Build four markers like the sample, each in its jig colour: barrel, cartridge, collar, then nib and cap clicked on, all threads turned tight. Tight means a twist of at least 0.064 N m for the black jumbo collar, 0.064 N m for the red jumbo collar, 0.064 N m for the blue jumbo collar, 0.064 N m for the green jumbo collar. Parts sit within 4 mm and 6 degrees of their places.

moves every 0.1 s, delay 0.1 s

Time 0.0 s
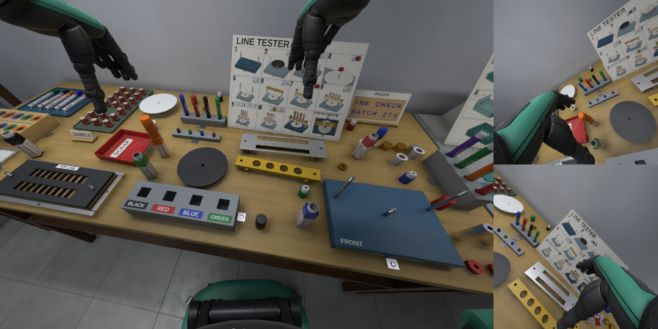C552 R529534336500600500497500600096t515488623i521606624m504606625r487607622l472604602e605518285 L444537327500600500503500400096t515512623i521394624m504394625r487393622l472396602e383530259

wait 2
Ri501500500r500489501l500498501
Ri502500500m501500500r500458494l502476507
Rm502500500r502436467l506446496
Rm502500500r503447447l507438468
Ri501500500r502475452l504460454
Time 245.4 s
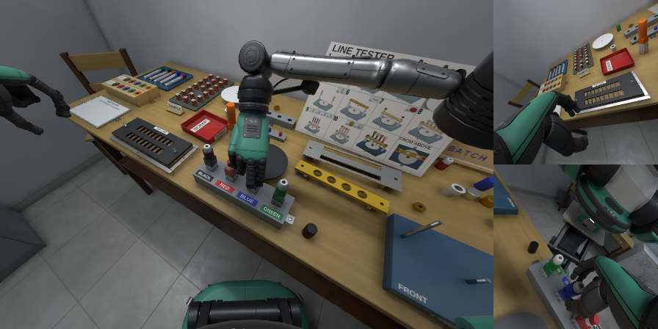C551 R508577311500600499489499401032t515523625i524570625m506570626r490540566l479539559e581525299 L394556329500600500484500401047t515484624i524423625m507422626r490460566l479461560e375530225

R500500500500503500500t500505500i500495500m500494500
R500500500500509500500t500505500i500495500m500494500e508497497
R501500499501527500500t500500499i500495500m500499499
R501500499501544499500t500502500i499499500m500497499e537497484
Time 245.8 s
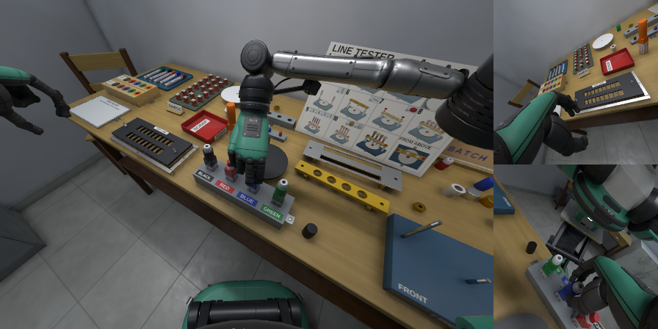C551 R508577311500600499486499401022t515527625i524565625m506565626r490540566l479539559e582525299 L394556329500600500484500401047t515484624i524423625m507422626r490460566l479461560e375531225

R501500500500552500500t501507498i499498499m500495498
R500499500500554500500t501513497i499497499m500493498r500500497l500500498e542493475
R500499500500555500500t502516496i499494498m500492497
R500499499500554501500l500500497e534485471
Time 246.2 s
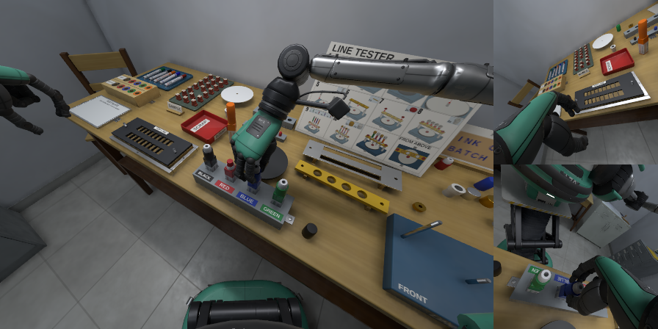C551 R508577311501600500423501437021t515528625i524563625m506564626r490540565l479539559e598523291 L394556329500600500484500401047t515484624i524423625m507422626r490460566l479461560e375530225

R500499499500550501500t501514496r500500497
R499499499500546500500m500491497l501501498e514475479
R499499499500542500500r500500497l501501498
R499499499500539500500e500471488
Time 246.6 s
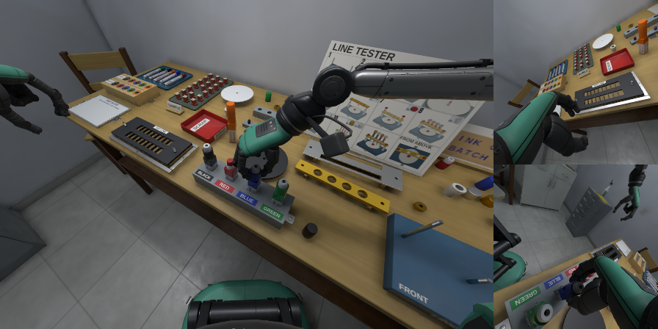C551 R508577310501600500400501507020t515529624i524563625m506564626r490540561l479540556e609514280 L394555329500600500484500401047t515484624i524423625m507422626r490460566l479461560e375530225

R500500499500538500500r500500497l500500498e498482494
R500500499500539499500e497499503
R500499500500542499500r499501497l500500498
R500499501500546500500
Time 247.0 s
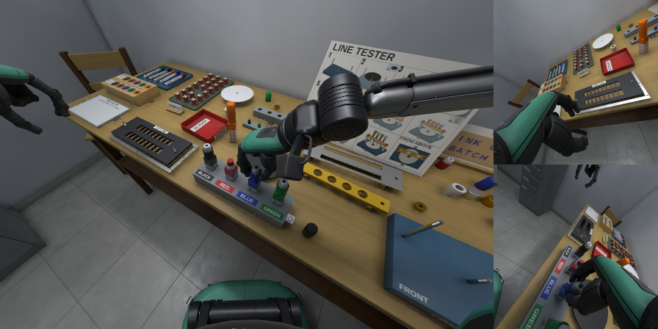C551 R508577310501600499420501560020t515529624i524563625m507564626r491540559l479540553e608508278 L394555329500600500484500401047t515484624i524423625m507422626r490460566l479461560e375530225

R499500501500550499500
R499500501500554499500r500501499l500501499
R499500501500555499500e447485526
R500500501500555498500
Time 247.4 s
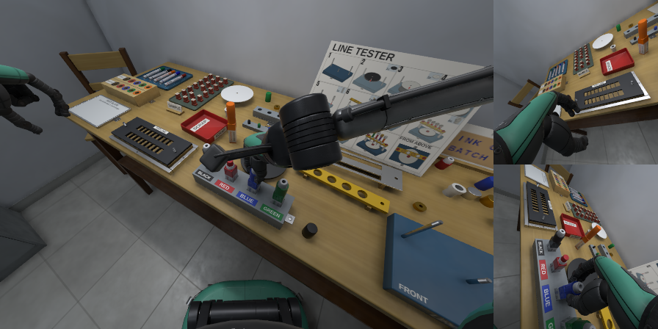C551 R508577310500600499471501596020t515529624i524563625m507564626r490541557l479541552e595504287 L394555329500600500484500401047t515484624i524423625m507422626r490460566l479461560e375530225

R500500500500554498500r500502499l500501499
R500500500500554498500e450502516
R500500500500555498500e454493508
R500500500499555499500e459495504
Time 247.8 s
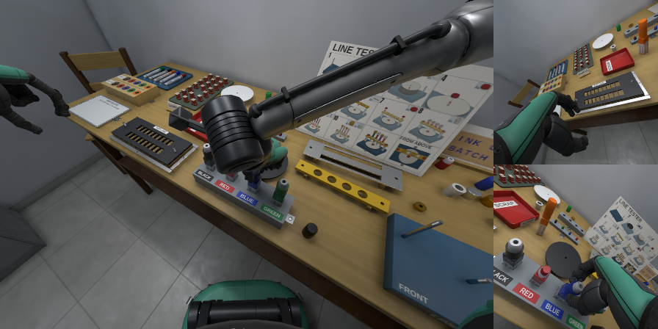C551 R508577311499600500557500582020t515529624i524563625m507564626r490543556l478542551e574502295 L394556329500600500484500401047t515484624i524423625m507422626r490460566l479461560e375530225

R500500499499555499500e468495501
R501500498499551499500e467482492
R501499499499541499500e461461477
R500499500500528500500e463461472
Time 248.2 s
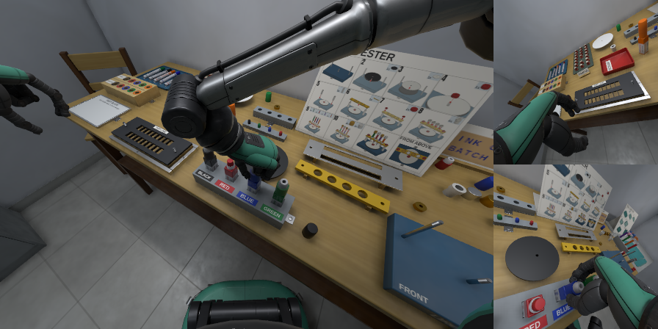C551 R508577310500600500597500525020t515529624i524563625m507564626r490543556l478542551e558497294 L394556329500600500484500401047t515484624i524423625m507422626r490460566l479461560e375530225

R500499501500514500500e478479482
hold
hold
R501499500500500500500
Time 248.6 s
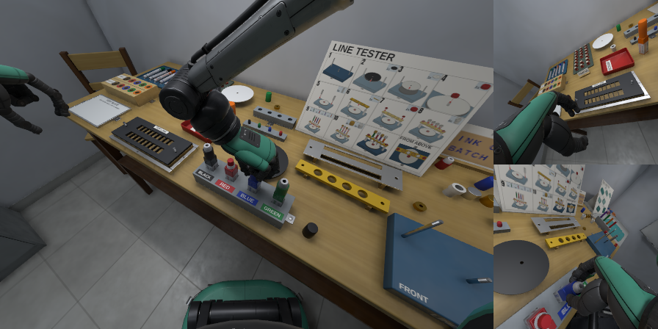C551 R508577310500600500600500490020t515529624i524563625m507564626r490543556l478542551e549486286 L394555329500600501484500401047t515484624i524423625m507422626r490460566l479461560e375530225

hold
hold
hold
R500500500500497500500t501512497i499495499m499492497
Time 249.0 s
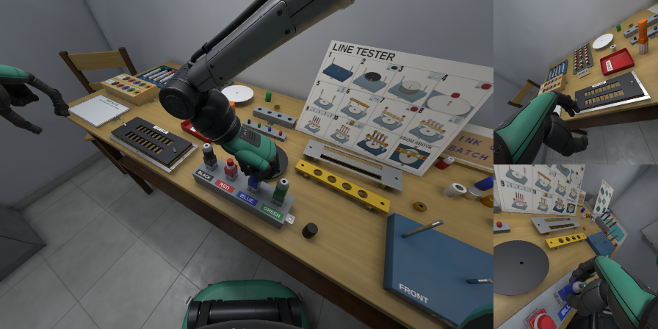C551 R508577310500600500600500490020t515529624i524563625m507564626r490543556l478542551e549486286 L394555329500600500484500401047t515484624i524423625m507422626r490460566l479461560e375530225

R500500500500490500500t501506499i500498500m500496499
R500500500500473501500t500499500i500501500m501500500
R500500499500456501500m500501500e519495499
R500500499500448500500t499498500i500502500m500502500e533504506
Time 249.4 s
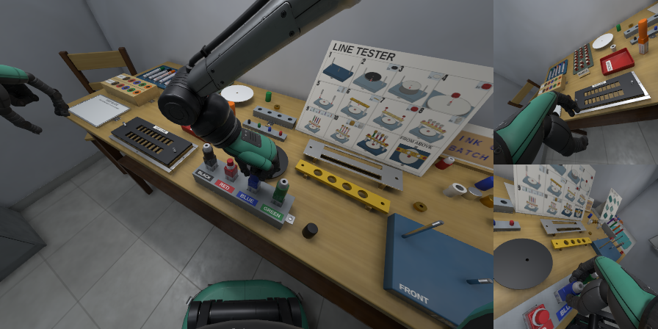C551 R508577310500600500600500510021t516528625i524564626m507564626r490543556l478542551e550485285 L394555329500600500484500401047t515484624i524423625m507422626r490460566l479461560e375530224

R500500499500446500500t499498500i500502500m500503500e541511509
R500500500500446501500t499497500i500504500m500504500e545510504
R500499500500446501500t500494500i500507500m500507499r500498504l501498502
R500500499500447501500t500496500l501497504
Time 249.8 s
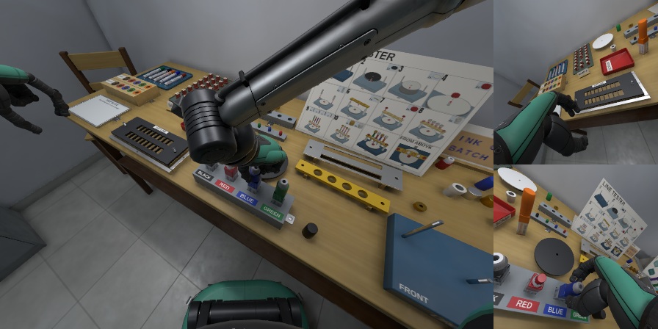C551 R508577310500600499562500578027t515525625i524566626m507567626r490543556l478542551e566488288 L394555329500600500484500401047t515484624i524423625m507422626r490460566l479461560e375530224

R500499499500447501500t500498500r500498507l500498504e551504486
R500499499500446501500m500501500r500500504l500499503
R501499499500447501500r500500503e553514481
R501501500500451501500r500500502l500500502
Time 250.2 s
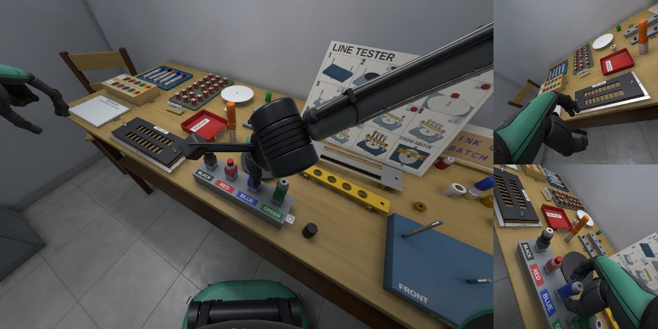C551 R508577310500600499497501600036t515521625i524572626m507573625r490541561l478540555e588491283 L394555329500600501484501401047t515484624i524423625m507422626r490460566l479461560e375530225

R501500501500455502500e534514483
R501500501499459502500r500500502l500500502
R501499501500464501500r500500502
R500499502500466501500l501500502e515523501
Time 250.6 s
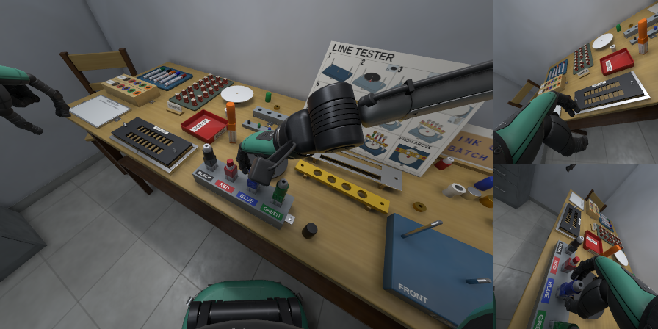C551 R508577310501600500426501568036t515521625i524572626m507573626r490541564l478540557e603497276 L394556329500600500484500401047t515484624i524423625m507422626r490460566l479461560e375530225

R500499502500466501500r500499501e517539507
R501500501500464501500e514549511
R501500501500462501500l500500501e504546514
R501500501500458501500
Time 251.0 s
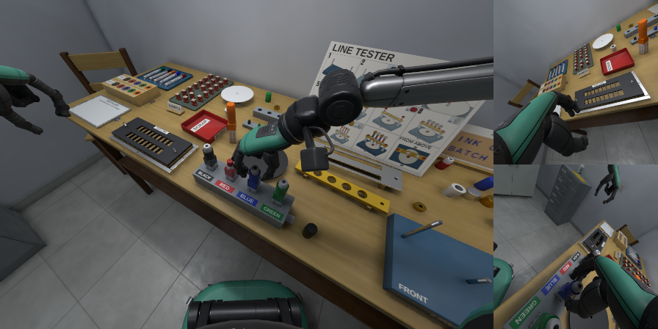C551 R508577310500600500404501529036t515521625i524572626m507572626r490540566l479539559e609511279 L394556329500600501484500401047t515484624i524423625m507422626r490460566l479461560e375530225

R500501500500452500500
R500500500501447501500
R500501500500445501500e466512527
R500501500500446500500
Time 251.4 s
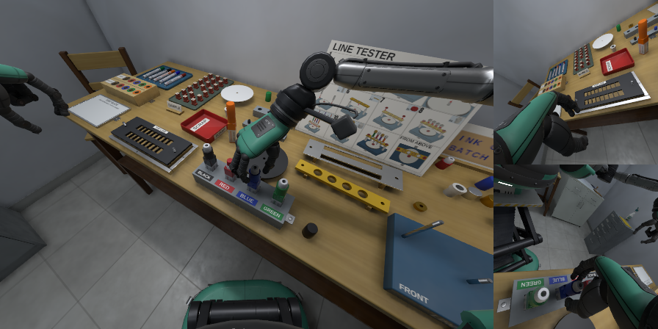C551 R509577310501600500407500464036t515521625i524572626m507572626r490540566l479539559e603523287 L394555329500600501484501401047t515484624i524423625m507422626r490460566l479461560e375530225

R500500500500446500500e456504525
R500501500500452500500
R500500501501463500500e468497513
R500500501501476499500e478492507
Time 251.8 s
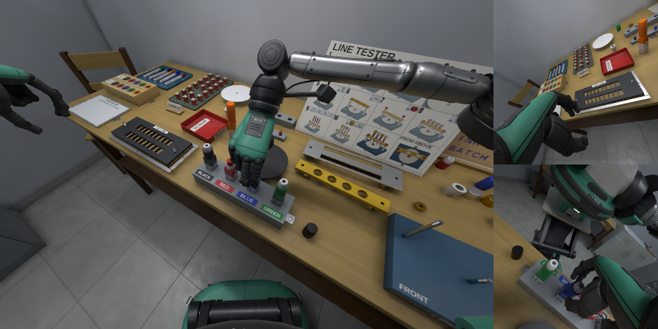C551 R509577310499600499469499405036t515521625i524572626m507572626r490540566l479539560e586526297 L394555329500600500484500401047t515484624i524423625m507422626r490460566l479461560e375530225

hold
hold
hold
R500500500500500500500t500504500i500496500m500496500
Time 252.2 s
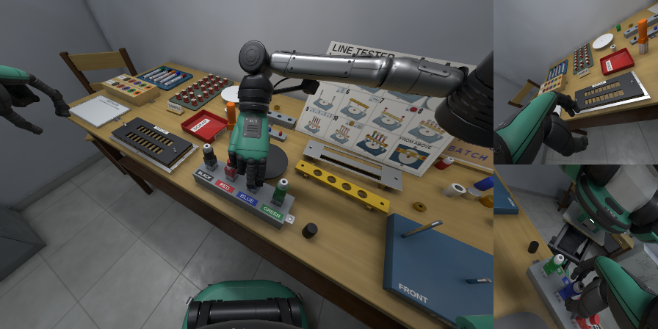C551 R509577310500600499489499401036t515521625i524572626m507572626r490540566l479539560e581524299 L394556329500600500484500401047t515484624i524423625m507422626r490460566l479461560e375530225

Rt500506500i500494500m500494500
Rt500506500i500494500
Rt500505500i500494500m500494500
R500500500t500505500i500494500m500494500
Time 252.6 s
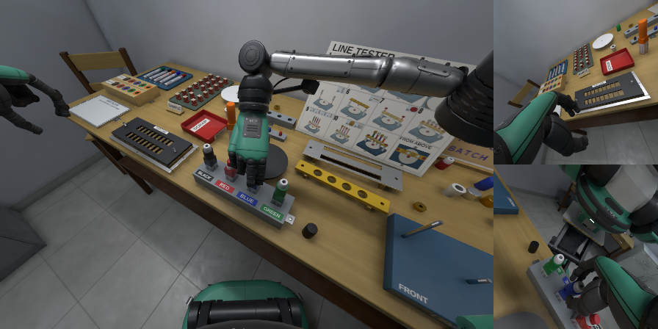C551 R509577310500600499489499401026t515526625i524567626m507567626r490540566l479539560e581524299 L394556329500600500484500401047t515484624i524423625m507422626r490460566l479461560e375530225

Rt500502500i500494500m500499500
Rt500500499
Rt500507498i499497499m500496498
Rt501512497i499496498m499493498r500500498l500500498
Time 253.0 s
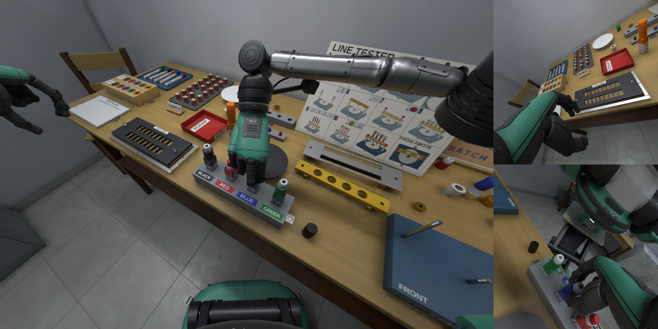C551 R508577310500600499489499401022t515527625i524562626m507566626r490540566l479539560e580524299 L394556329500600500484500401047t515484624i524423625m507422626r490460566l479461560e375530225

Rr500500497l501500497
Rm500495498
Rm500495498r500500497l501501497
Ri499495499r500500497
R500500500500503500500l500500498
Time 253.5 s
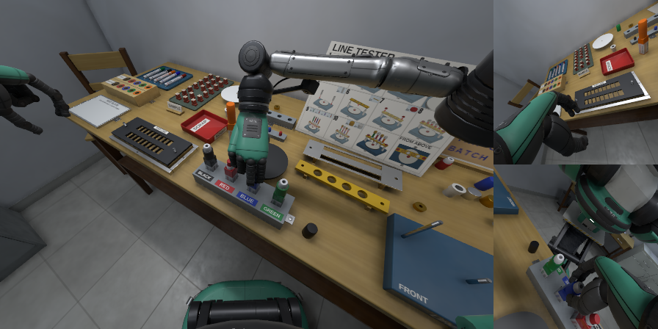C551 R508577310500600499489499401020t515528625i524562625m506565626r490540563l479540556e580524299 L394556329500600500484500401047t515484624i524423625m507422626r490460566l479461560e375530225

R500500500500509500500r500500497l500500498
R500500499501527500500e521497492
R501500499501544499500
R501499500500553500500m500494498r499501498l500501498e542496479
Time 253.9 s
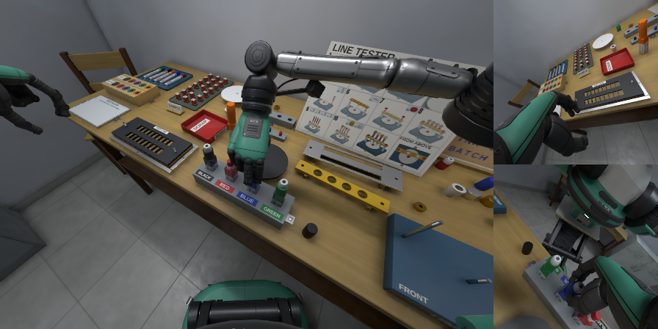C551 R508578310500600500478500402020t515529625i524562626m506565626r491540560l479540554e585524298 L394556329500600500484500401047t515484624i524423625m507422626r490460566l479461560e375530225

R500499500500555500500t501512497
R500499500500555500500t501513497i499494498m500493498e539489472
R500499499500553501500t501514496m500493497r500501499l500501499
R500499499500549501500
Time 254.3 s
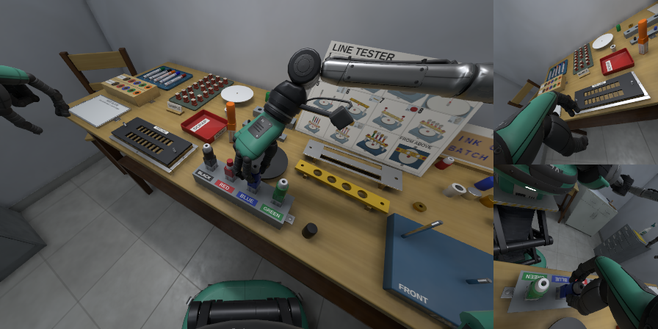C551 R508578310501600500411501454020t515529625i524562626m506565626r490541557l478541552e602521288 L394556329500600500484500401047t515484624i524423625m507422626r490460566l479461560e375530225

R500499499500546500500r500501499e515475479 Le500501500
R499499500500542500500r500502499e505468484
R499499500500539500500
R500499499500537500500e497482494
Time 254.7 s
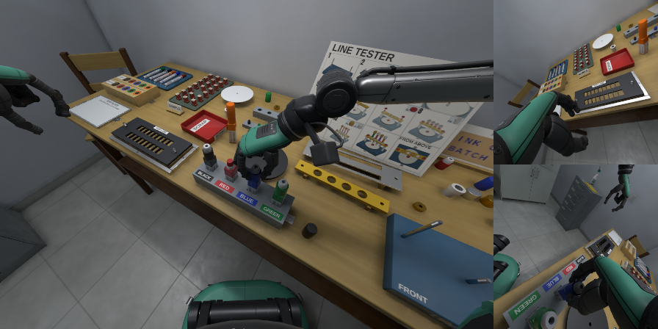C551 R508578310500600500402500521019t515529624i524562625m506565625r490542556l478542551e609511279 L394556329500600500484500401047t515484624i524423625m507422626r490460566l479461560e375530225

R500500499500537499500e498498502
R500500500500540499500
R500500501500544500500
R499500501500549499500
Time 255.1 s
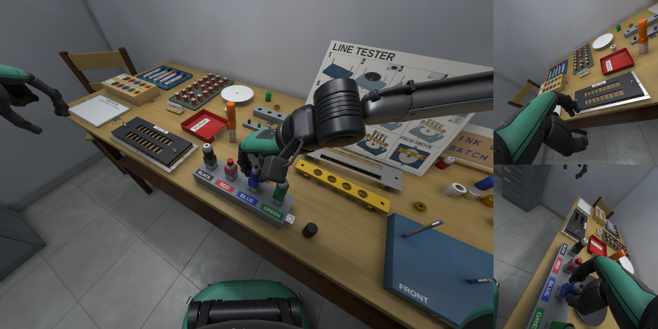C551 R508577310501600499429501571019t515529624i524562625m506565625r490543556l478542551e607507279 L394555329500600500484500401047t515484624i524423625m507422626r490460566l479461560e375530225

R499500501500552499500
R499500500500554499500
R500500501500555499500e444490524
R500500501500555498500
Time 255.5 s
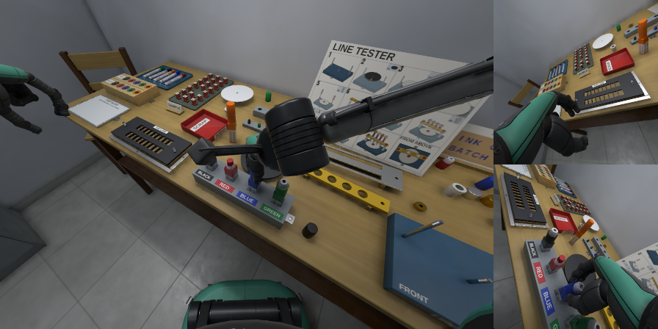C551 R508577310499600499497501600019t515529624i524562625m506565625r490543556l478542551e591503289 L394555329500600500484500401047t515484624i524423625m507422626r490460566l479461560e375530225

R500500500500554498500e448499516
R500500499499554498500e453495509
R500500500499555499500e460493504
R500500500500555499500e466496502
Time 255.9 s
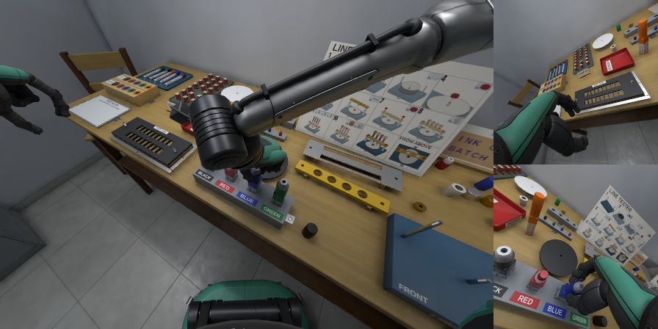C551 R508578311499600500570500572019t515529624i524562625m506565625r490543556l478542551e570501295 L394556329500600500484500401047t515484624i524423625m507422626r490460566l479461560e375530225

R501500499499552498500e468487495
R501500499499542499500e462464479
R500499500500531500500e463458471
R500498500501517500500e476476481
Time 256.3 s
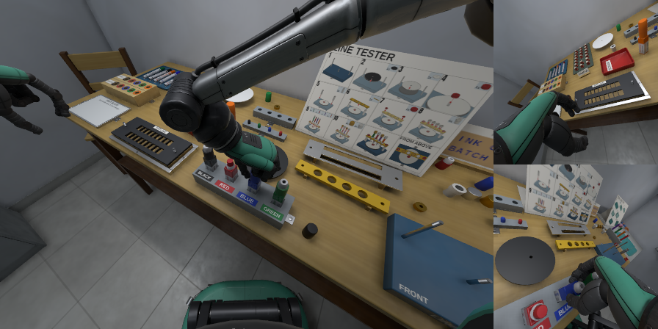C551 R508578310500600499600500505019t515529624i524562625m506565625r490543556l478542551e554493291 L394556329500600500484500401047t515484624i524423625m507422626r490460566l479461560e375530224

hold
Rt501511497m500494498
Rt501509498i499495499
hold
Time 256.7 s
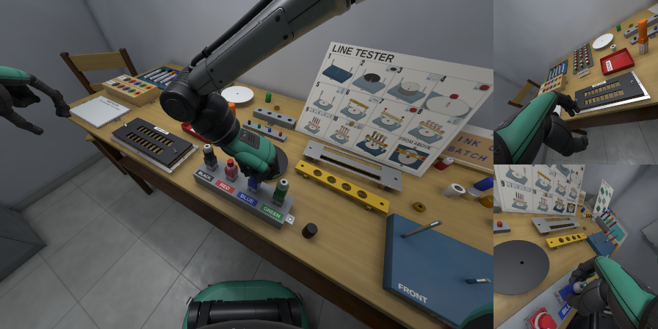C551 R508578311500600500600500490019t515529624i524562625m506565625r490543556l478542551e548487287 L394556329500600501484500401047t515484624i524423625m507422626r490460566l479461560e375531225

hold
R500500500500497500500t500507499i499496499m500496499
R501500500500491500500t500503500i500499500m500499500
R501500500500475500500t500500499i500501500m500501500
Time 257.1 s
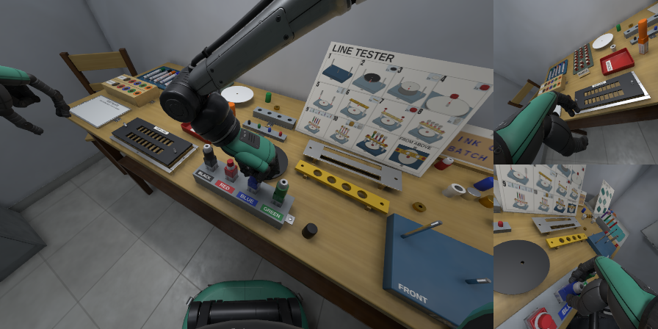C551 R508578311500600500600500492020t515528625i524562626m507565625r490543556l478542551e549487287 L394556329500600500484500401047t515484624i524423625m507422626r490460566l479461560e375530225

R500499499499458500500t500499500i500502500m500502500e517495498
R500500498499450501500t500499500i500502500m500502500e531504505
R500500499500449501500t500498500i500503500m500503500e539511509
R500500500500450501500t500495500i500507500m500505500r500499501l500499501e541509505
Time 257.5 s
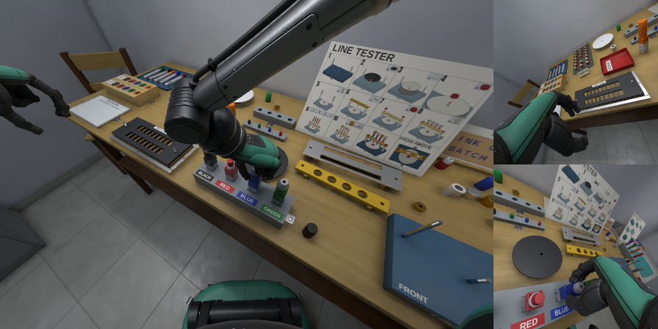C551 R508578311500600499593500536023t515527625i524564626m507566626r490543556l478542551e556486287 L394556329500600500484500401047t515484624i524423625m507422626r490460566l479461560e375531225

R500499500500450501500t500494500i500508500m500505500r500497503l500500503
R499500499500450501500t500496500r500498506l500499504
R500499499501450501500t500499500l501497504e546502488
R500500499500450501500r500500503l501498504
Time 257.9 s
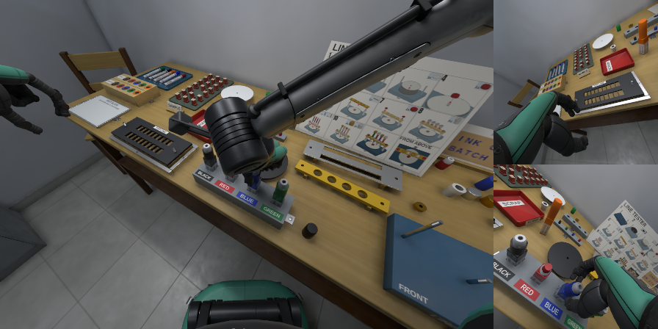C551 R508578310500600499534501594035t515521625i524572626m507572626r490540559l478541554e574489287 L394556329500600500484500401047t515484624i524423625m507422626r490460566l479461560e375530225

R501500499500450501500r500500502e551512483
R501500500500450501500r500500502l500500502e548514481
R500499500500451501500r500500502l500500502
R500499500500456502500r500500502e530512484
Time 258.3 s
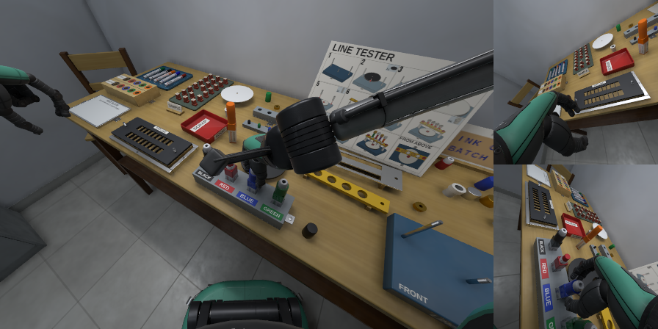C551 R508578310501600500461501592036t515521625i524572626m507572626r490540563l479539558e595493280 L394556329500600500484500401047t515484624i524423625m507422626r490460566l479461560e375530225

R501499501499462502500r500500502
R500498502500465501500
R500499502500466501500e516529504
R500500502500467501500e517545510
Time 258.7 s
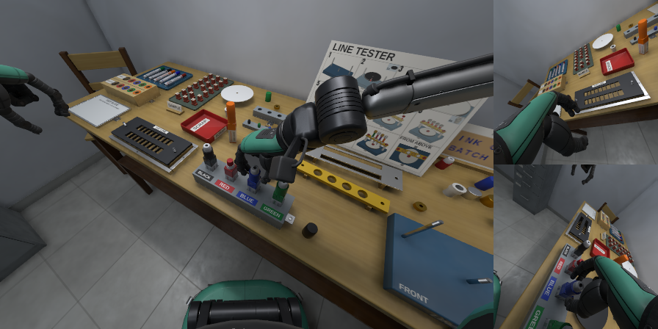C551 R508577310501600500415501553036t515521625i524572626m507572626r490540565l478539559e604497276 L394555329500600500484500401047t515484624i524423625m507422626r490460566l479461560e375530225

R501500501500465501500e513552513
R502501501500459500500e501546516
R501501501501454501500
R500500500500451501500
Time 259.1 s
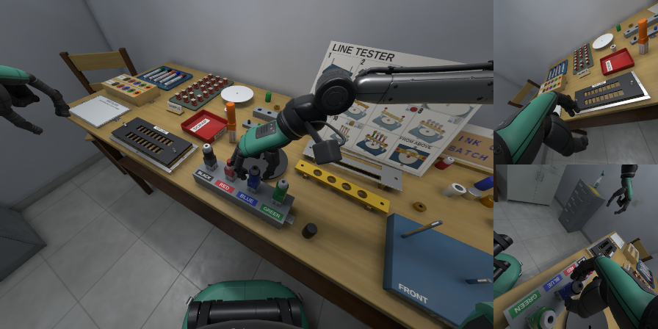C551 R508578310501600499400501502036t515521625i524572626m507572626r490540566l478539559e609517281 L394556329500600500484500401047t515484624i524423625m507422626r490460566l479461560e375530225

R500500500500451501500e473513524
R499500500500459501500
R499500500500470500500
R500500500500483500500
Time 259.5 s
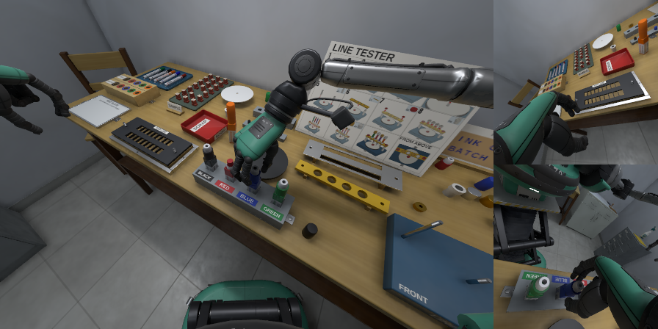C551 R508578310500600499418499443036t515522625i524572626m507572626r490540566l478539559e599524290 L394556329500600500484500401047t515484624i524423625m507422626r490460566l479461560e375530225

hold
hold
hold
Rt500506500i499492500m500494500
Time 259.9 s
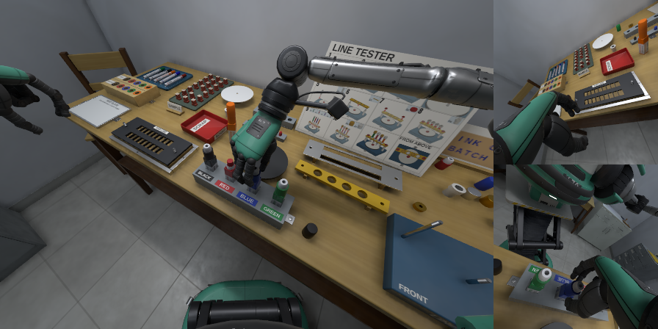C551 R508578310499600499432499427036t515522625i524572626m507572626r490540566l478539559e596525293 L394556329500600500484500401047t515484624i524423625m507422626r490460566l479461560e375530225

R501500500
R501501500t500506499i499492499m500494499
R501501500501501500500t500506499i500492499m500494499
R500500500501503500500t500505500m500494500
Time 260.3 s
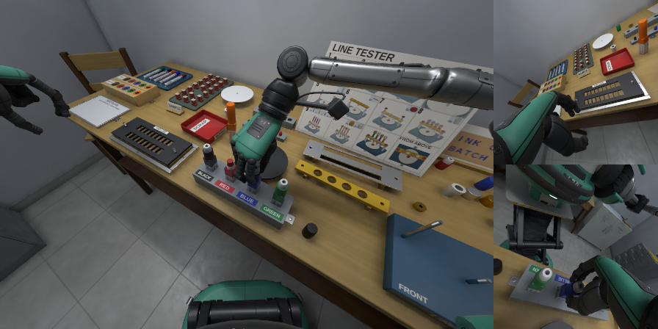C551 R509578310500600499432499427024t515527625i523565626m507567626r490540566l478539559e596525293 L394556329500600500484500401047t515484624i524423625m507422626r490460566l479461560e375530225

R500499500500509499500t500502500i500499500m499499500
R500500500500527499500t501508498i499498499m499498499r500500499l500500499e518492487
R501500500500544500500t501513496i499496498m499496497r500500497l501500497
R501499499500550500500t501513496i499495498m500494497
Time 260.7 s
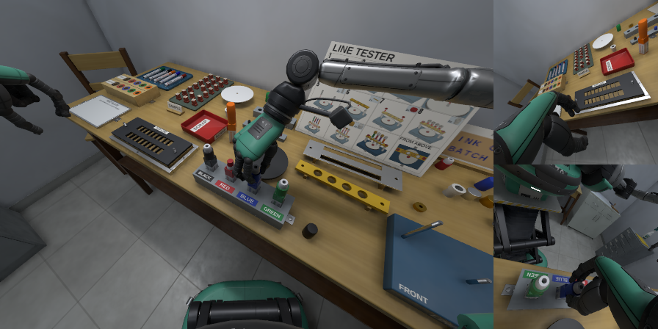C551 R508578310501600500419501442022t515527625i524563626m506565626r490540565l478539559e600524290 L394556329500600500484500401047t515484624i524423625m507422626r490460566l479461560e375530225

R500499499500550500500t501513497i499492498m500492497r500500497e523480476
R499499499500546500500t501512497r500500497l501500498e514473481
R499499499500541500500l500500498
R499499500500538500500r500500497l500500498e500476491
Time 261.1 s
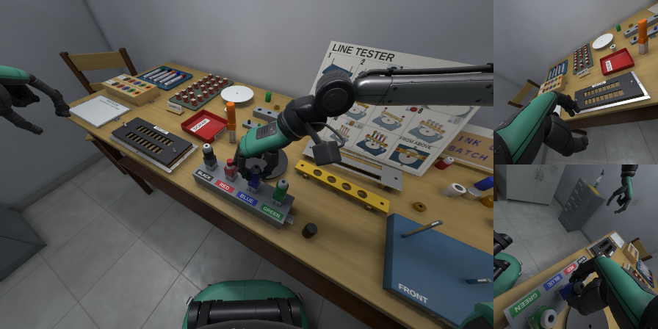C551 R508578310501600500402501518019t515529624i524562625m506565625r490540561l479539556e609516280 L394556329500600500484500401047t515484624i524423625m507422626r490460566l479461560e375530225

R500499500500537500500i499494498r500500497l500500498e498488497
R500499499500537500500e497504504
R500500500500540499500r500501498l500501498e492512513
R500500501500546499500
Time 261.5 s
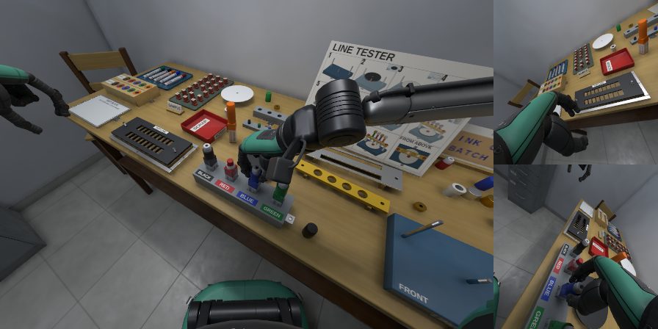C551 R508578310500600499426501567019t515529624i524562625m506565625r491540558l479539553e609511279 L394555329500600500484500401047t515484624i524423625m507422626r490460566l479461560e375530225

R499500501500550499500
R499500501500552499500t502513496r499501499l500501499e455486528
R500500501500553499500
R500500501501554498500e443483523
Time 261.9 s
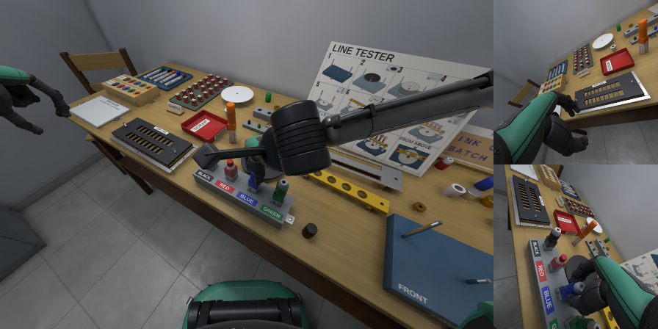C551 R508578310499600499481501598019t514529624i524562625m506565625r490541557l479541552e597511288 L394556329500600500484500401047t515484624i524423625m507422626r490460566l479461560e375530225

R501500501500554498500t505513496r500501499l500501499
R501499500500553498500e451492513
R501499500500550499500t509513497r500502499e454480503
R501499500500541499500e462475496
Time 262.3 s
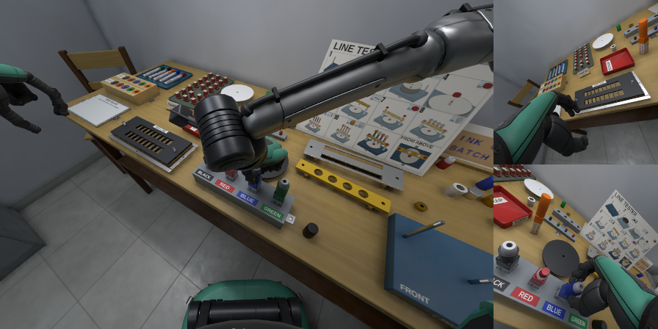C551 R508578310500600500564500577019t511528624i524561625m506564625r490542556l478542551e575506296 L394555329500600501484500401047t515484624i524423625m507422626r490460566l479461560e375531224

R500499500500529499500
R500500501500514500500e489496499
Rt510514497i498492498m500496499
hold
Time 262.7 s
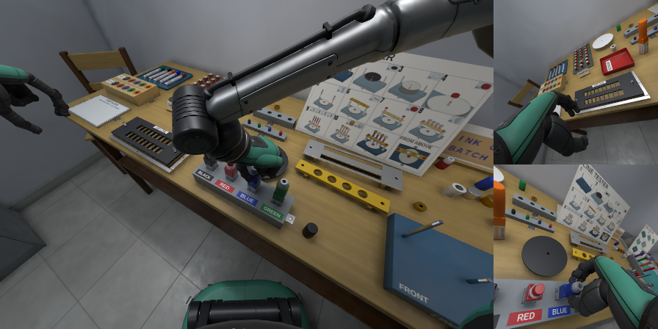C551 R508578310500600500586500551019t511528624i524562625m506562624r490543556l478542551e564499295 L394555329500600500484500401047t515484624i524423625m507422626r490460566l479461560e375530225

hold
R500500501499503500500
R500500501499508500500
R500500501500520500500
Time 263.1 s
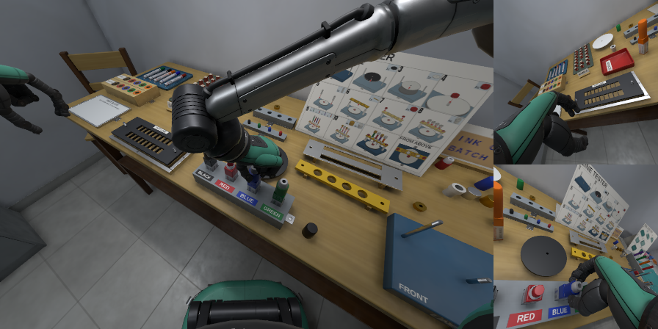C551 R508578310500600500588500548019t511528624i524562626m506562625r490543556l478542551e564499295 L394555329500600501484500401047t515484624i524423625m507422626r490460566l479461560e375530225

R500500501500531500500e486496499
R501500501500531500500e482487494
R501500500500524500500e478475486
R501500500500514500500t508515496i498494498e483479487
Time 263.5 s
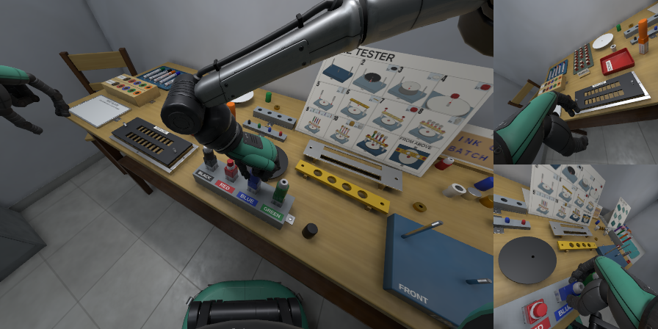C551 R508578311500600500599500515019t514528624i524561625m506563625r490543556l478542551e558498294 L394556329500600500484500401047t515484624i524423625m507422626r490460566l479461560e375530225

hold
hold
hold
Rt502507498i499497499m500497499
